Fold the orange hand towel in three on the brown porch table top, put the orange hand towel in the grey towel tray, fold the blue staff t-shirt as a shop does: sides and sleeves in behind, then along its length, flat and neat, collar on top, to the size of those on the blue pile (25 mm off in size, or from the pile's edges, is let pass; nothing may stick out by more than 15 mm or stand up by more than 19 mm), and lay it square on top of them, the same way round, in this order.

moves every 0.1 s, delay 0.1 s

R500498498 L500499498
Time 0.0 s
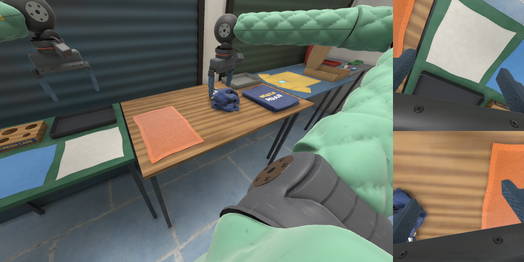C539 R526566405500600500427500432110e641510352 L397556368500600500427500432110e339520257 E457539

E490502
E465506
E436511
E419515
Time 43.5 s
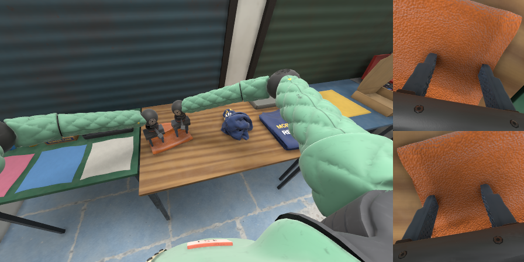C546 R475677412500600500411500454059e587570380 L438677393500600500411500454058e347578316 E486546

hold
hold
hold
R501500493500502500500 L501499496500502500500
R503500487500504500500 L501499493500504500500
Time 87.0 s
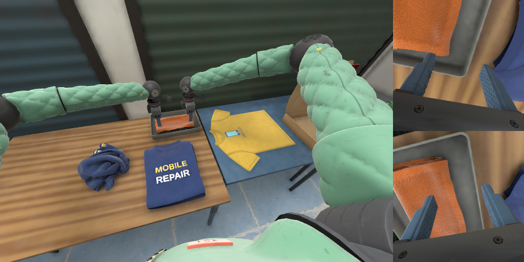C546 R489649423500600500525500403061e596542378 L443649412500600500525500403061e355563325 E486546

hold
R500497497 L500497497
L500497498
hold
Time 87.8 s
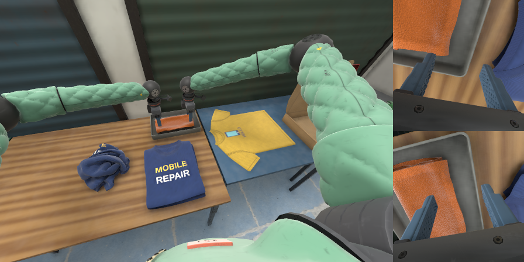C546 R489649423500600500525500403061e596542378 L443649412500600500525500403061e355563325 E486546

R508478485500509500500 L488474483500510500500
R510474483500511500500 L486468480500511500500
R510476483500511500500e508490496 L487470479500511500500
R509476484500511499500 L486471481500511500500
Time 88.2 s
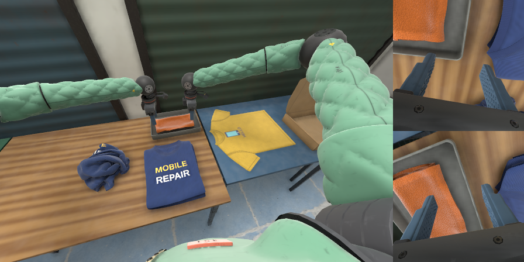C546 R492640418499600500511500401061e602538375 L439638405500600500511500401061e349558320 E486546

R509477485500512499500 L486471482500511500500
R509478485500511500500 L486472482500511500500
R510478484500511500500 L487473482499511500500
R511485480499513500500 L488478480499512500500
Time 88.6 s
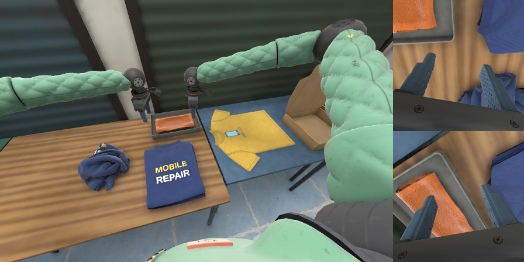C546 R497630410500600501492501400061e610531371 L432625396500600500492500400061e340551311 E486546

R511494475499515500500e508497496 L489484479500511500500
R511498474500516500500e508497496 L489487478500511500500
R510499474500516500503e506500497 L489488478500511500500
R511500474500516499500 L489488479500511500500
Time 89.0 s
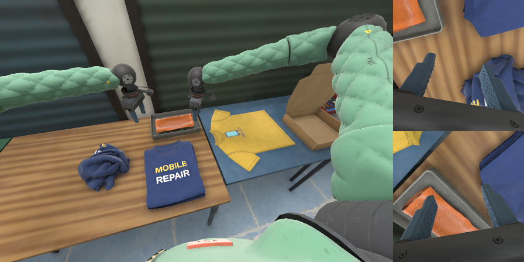C546 R501629401499600500471500404061e615529369 L427620389500600500477500403061e335549305 E486546

R511499475500516499500 L489488479499511500500
R511498474500516500500 L489487479499512500500e491494487
R512499473499516500500 L489487479500512500500
R512499474499515500500e508501496 L489487479500511500500
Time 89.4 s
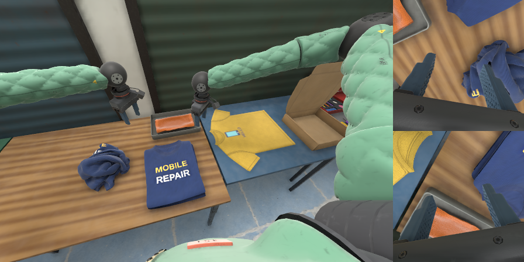C546 R506629389500600500446500416064e623528365 L422614379500600500458500409061e327545295 E486546

R512499474500515500500e507500496 L489488478500511500500
R511498474500516500503e509500495 L489487479500511500500
R511499474500516500500 L489488478500511500500
R511499474500516500500 L489488479499511500500
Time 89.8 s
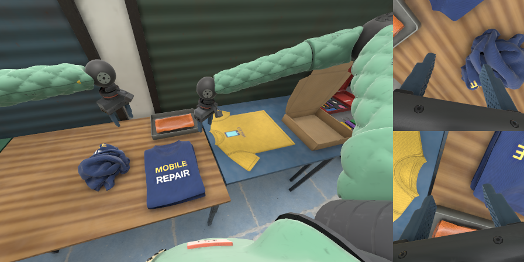C546 R511629379500600500429500429064e627527362 L417610371500600500445501417061e323544288 E486546

R511499474500515500500 L489488480499511500500
R512499475499515500500 L490487479500511500500
R512499474499516500500e508501495 L489487478500511501500
R511499474500516499500 L490488479500511501500
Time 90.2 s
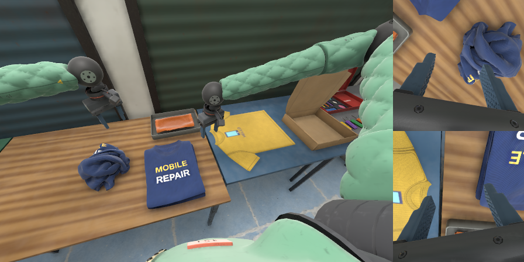C546 R516629368499600500415499448067e633528359 L412605362500600500431500427061e318543279 E486546

R511499474500516499503 L490488479500512500500
R511499475500515500500 L489488479499511500500
R511498476500514500500 L490488480499510500500
R507498485500509500500 L494492488500506500500
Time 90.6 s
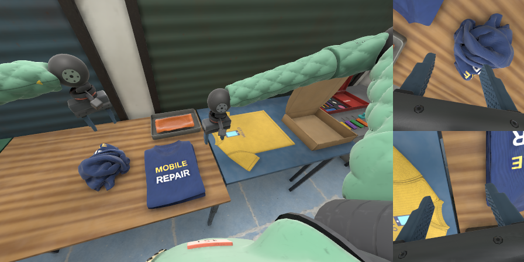C546 R521629358500600500404500470070e638529356 L407600353500600500420500441061e314542270 E486546

R502499495 L499497496
hold
hold
hold
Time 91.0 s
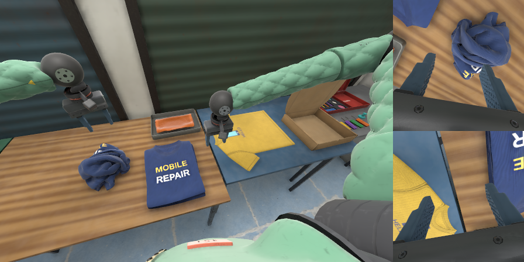C546 R521629355500600500403500475070e640530354 L406599352500600500418500443061e313543267 E486546

hold
hold
hold
hold
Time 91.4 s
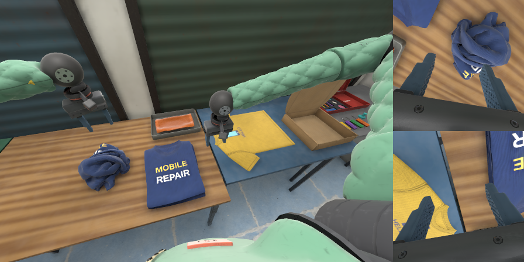C546 R522629355500600500403500475070e640530354 L406599352500600500418500443061e313542267 E486546

R501500500 L501500500
hold
R501500500
L500498499
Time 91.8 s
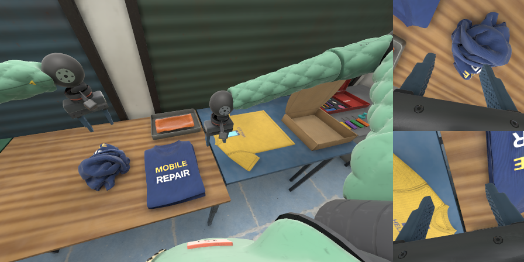C546 R522629355500600500403500475070e640530354 L407600352500600500418500443061e313543267 E486546

hold
hold
B500503500
B499508500
B499514500
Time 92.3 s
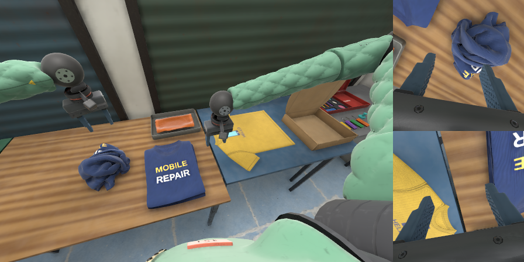C546 R522629356500600500403500475070e639530354 L406599352500600500418500443061e313543267 E486546

B499520500
B498526500
B497532500
B497536500
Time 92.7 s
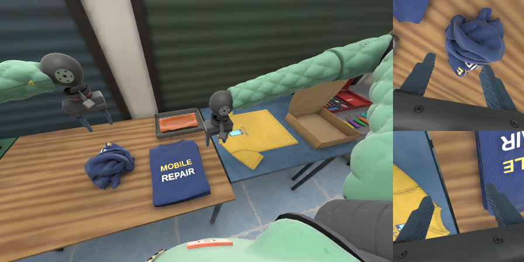C546 R521630355500600500403500475070e637530353 L406599352500600500418500443061e310543265 E486546

B497540500
B497545500
B496549500
B495553500
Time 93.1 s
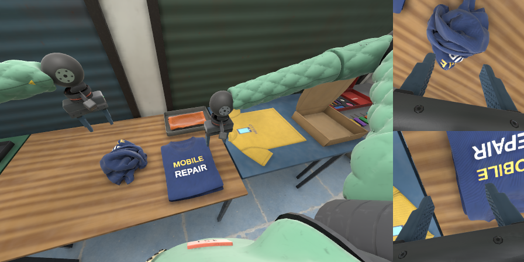C546 R521630356500600500403500475070e636530353 L406599352500600500418500443061e310543266 E486546

B496555500
B496557500
R500499499 B495560500
B495562500
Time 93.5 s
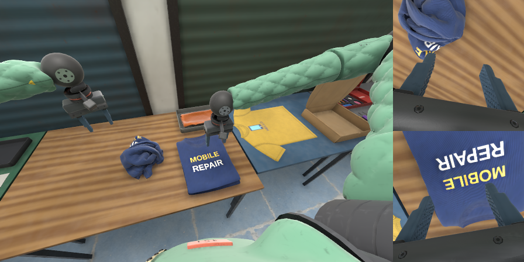C546 R522629356500600500403500475070e640530354 L406599352500600500418500443061e313543267 E486546

B495561500
B495561500
B495560500
B496560500
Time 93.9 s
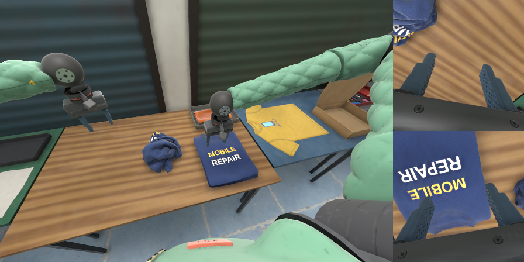C546 R522629356500600500403500475070e637530353 L406599352500600500418500443061e310543266 E486546

B496557500
B495557500
B496552500
B496548500
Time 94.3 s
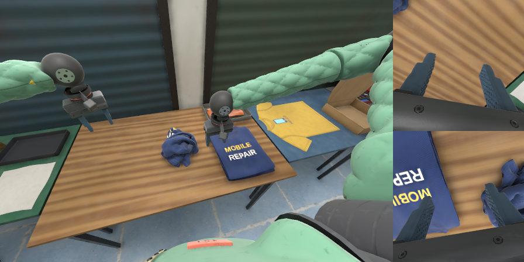C546 R522629356500600500403500475070e638530354 L407600352500600500418500443061e311543266 E486546

B496546500
B497541500
B497536500
B498532500
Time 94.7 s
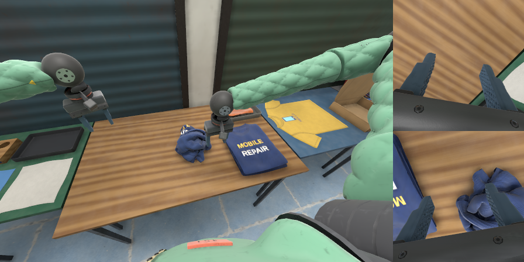C546 R522629356500600500403500475070e639531354 L407599352500600500418500443061e312543267 E486546

B498527500
B498521500
B499515500
B500509500
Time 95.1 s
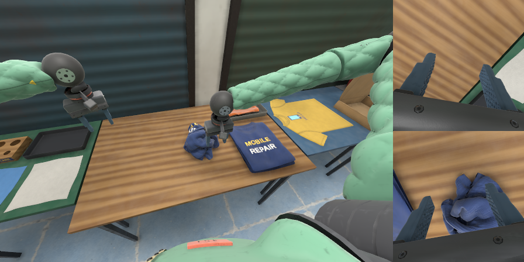C546 R522629356500600500403500475070e641530354 L407600352500600500418500443061e314543267 E486546

hold
hold
hold
hold
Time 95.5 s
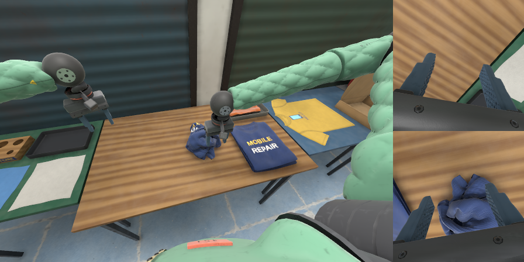C546 R522630356500600500403500475070e641531354 L407599352500600500418500443061e314542268 E486546

hold
R500513501503500501497
R501528504505500501495
R502533505505500501500
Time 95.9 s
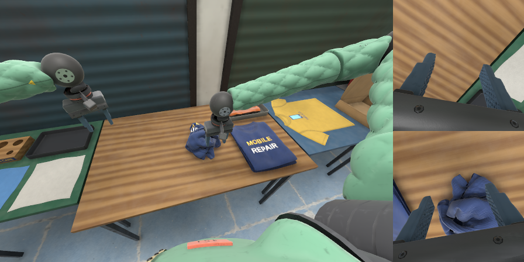C546 R522632356499600502403500475070e640532355 L406599352500600500418500443061e313543267 E486546

R502533506506500502497
R501533506506500502500
R501533505506500501500e496528507
R501532505506500501500e501538503
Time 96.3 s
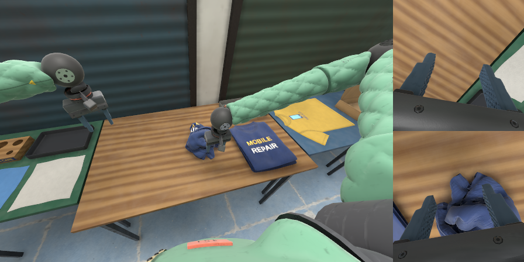C546 R522647359497599510403500475062e639541357 L406599352500600500418500443061e313543267 E486546

R501530504505500502500e501534501
R501518502503500501500e499518502
R501505501502500500497
hold
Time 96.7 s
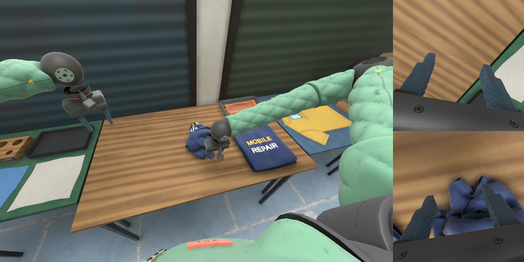C546 R522659361496599517403500475062e639553358 L406599352500600500418500443061e313542267 E486546

hold
hold
hold
R500511505495498499495
R499523510491495498489
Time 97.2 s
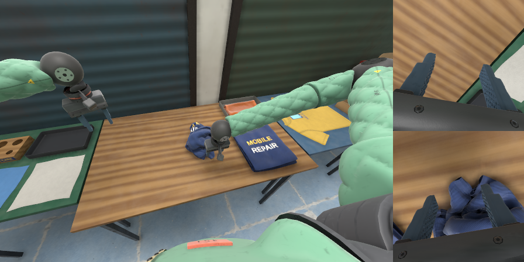C546 R522659361496598517403501475059e639553358 L406599352500600500418500443061e313542267 E486546

R499528513489494497500
R499527512490495497500e480507514
R500521506494497498500e484505511
R500516501
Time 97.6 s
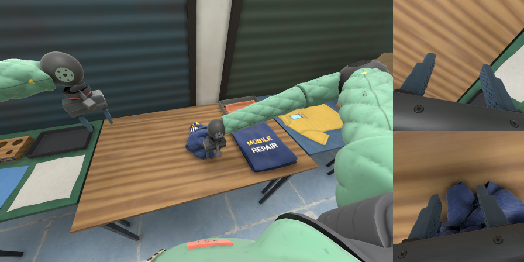C546 R522670366499600502405500468048e634556362 L406599352500600500418500443061e313542267 E486546

R501514500
R501513500
R500507500
hold
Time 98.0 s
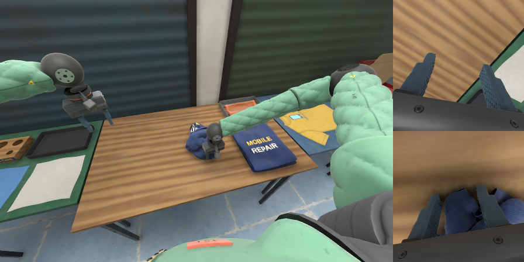C546 R522678367500600500406500467048e631560364 L406599352500600500418500443061e313543267 E486546

R500500499
R500499499500500500490
R500499499500500500490
R501498499500500500490
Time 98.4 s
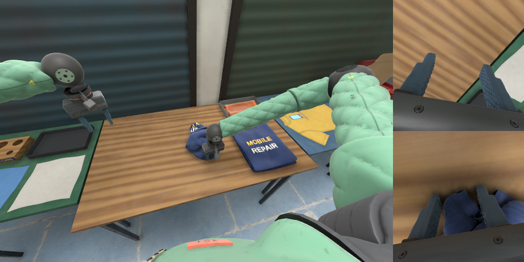C546 R522679367500600500406500467048e631560363 L406599352500600500418500443061e313543267 E486546

hold
hold
R500499499500500500490
R500499499500500500490
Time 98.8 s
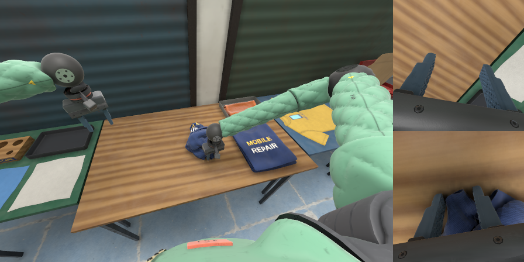C546 R522679367500600500406500467038e631560363 L406599352500600500418500443061e313543267 E486546

R500499499500500500504
hold
R501499499500500500494
R501499499500500500490
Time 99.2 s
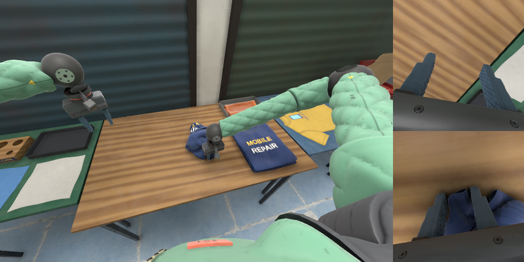C546 R522679367500600500406500467032e631560364 L406599352500600500418500443061e313543267 E486546

R501499499500500500490
hold
R500499499500500500490
R500499499500500500490
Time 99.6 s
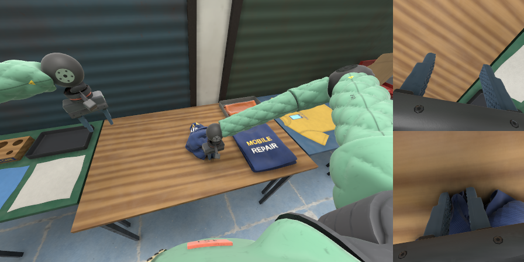C546 R522679367500600500406500467013e631560363 L406599352500600500418500443061e313543267 E486546

R500499499500500500503
hold
R501499499500500500496
hold
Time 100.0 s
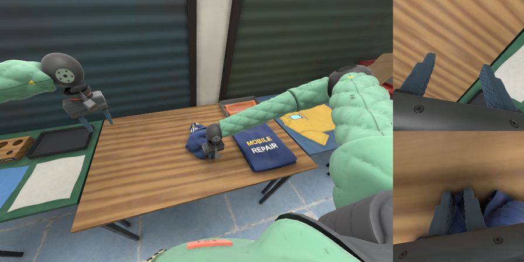C546 R522679367500600500406500467016e631560364 L406599352500600500418500443061e313543267 E486546

hold
hold
R500499499501500500497
hold
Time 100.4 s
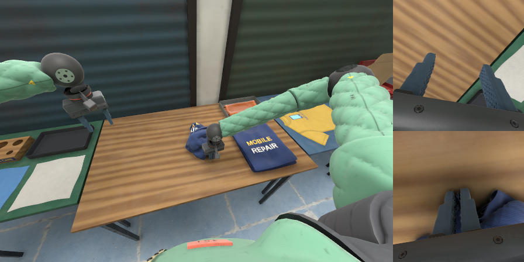C546 R522679367500600500406501467005e631560364 L406599352500600500418500443061e313543267 E486546

hold
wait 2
R501499499500500500490
hold
hold
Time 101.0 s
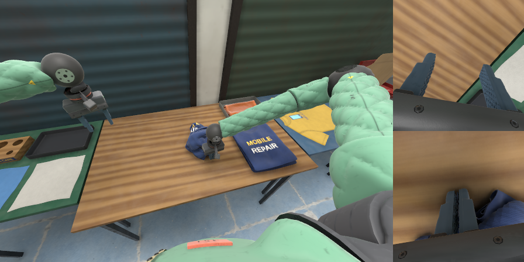C546 R522679367500600501406501467004e631560363 L406599352500600500418500443061e313543267 E486546

R503492498
R507485496
R508483495e509492495
R509482495e508491495
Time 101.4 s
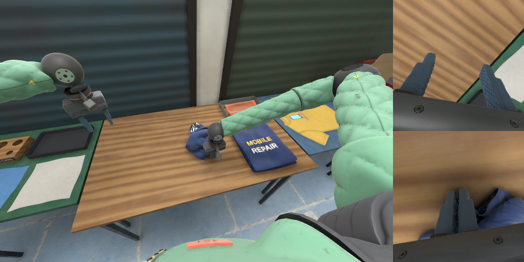C546 R524675366500600501406501467004e633559362 L406599352500600500418500443061e313543267 E486546

R512480494501500501500e513490491
R516478494503500501500e523500482
R518476494505500501500e529507477
R520478493505500501500e525503478
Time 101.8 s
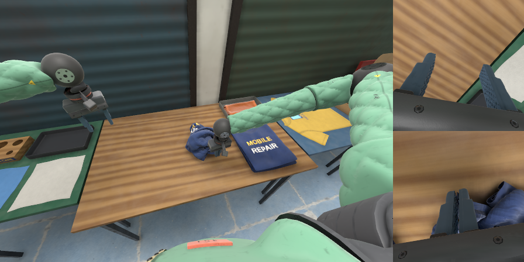C546 R529666364499600504406500467004e642556356 L406599352500600500418500443061e313542267 E486546

R519477493504500501500e523494480
R517476494504500501500
R518476493504500501500
R518477493505500501500
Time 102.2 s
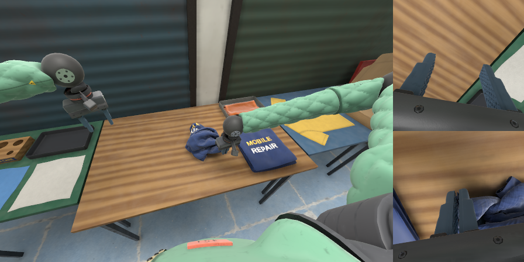C546 R538655361497599511406501467004e657554342 L406600352500600500418500443061e313543267 E486546

R517477494505500501500
R516478494504500500500
R511486495
R503496498501500500500 L500499499
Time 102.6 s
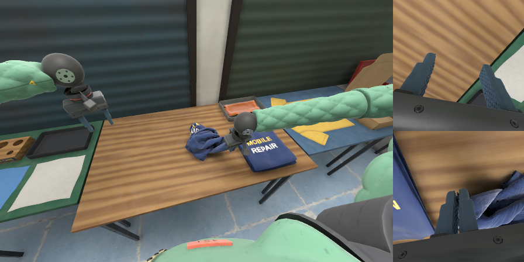C546 R544647360496598517406502467004e664553333 L406599352500600500418500443061e313543267 E486546

hold
hold
hold
hold
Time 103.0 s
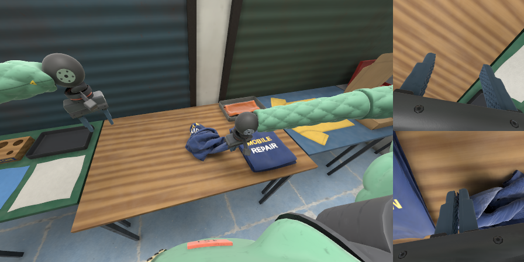C546 R545647359496598517406502467004e665553331 L406600352500600500418500443061e313543267 E486546

R500498498
R499498498
hold
hold
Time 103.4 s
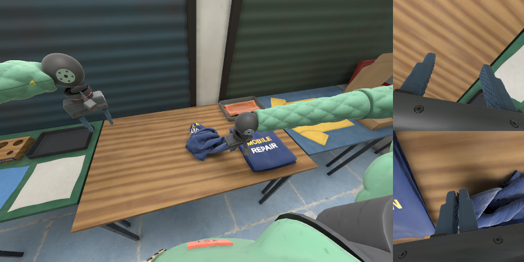C546 R544647359496598517406502467004e665553332 L406599352500600500418500443061e313543267 E486546

hold
hold
R490485502501500501500e491491511 L496499496
R480471505501500502500 L492499493
R476466506501500502500 L489499492
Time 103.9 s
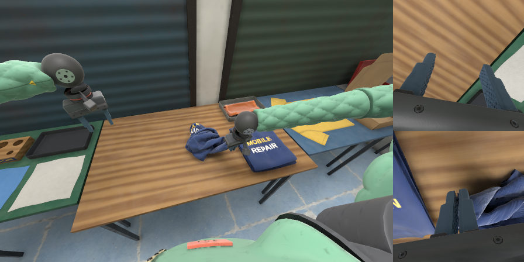C546 R542645360495598518406501467004e664552333 L406600352500600500418500443061e312543266 E486546

R475466506501500502500 L489499492
R476467506502500502500 L490499492
R477467507502500502500e482484518 L491499492
R477467507502500503500e484482516 L491498493
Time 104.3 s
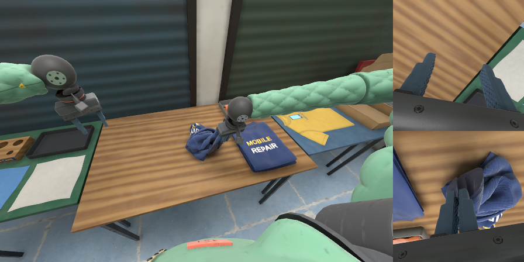C546 R532630363492598519406499467004e658546340 L402600349500600500418500443061e311544261 E486546

R477467506501500503500e481483516 L490498493
R478468506501500502500e483483515 L491499492
R477466507502500502500 L491499492
R477467506502500502500 L491499492
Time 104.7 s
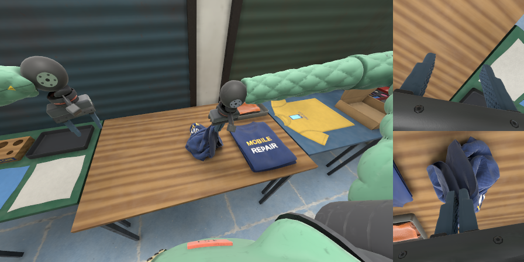C546 R521614367488597522406496466004e650536347 L397599346500600500418500443061e309545254 E486546

R477467506501500503500 L491498492
R479466507502499504500 L491499493
R482464506502498504500e490484506 L492499494
R484464506502498505500e490485504 L493498494
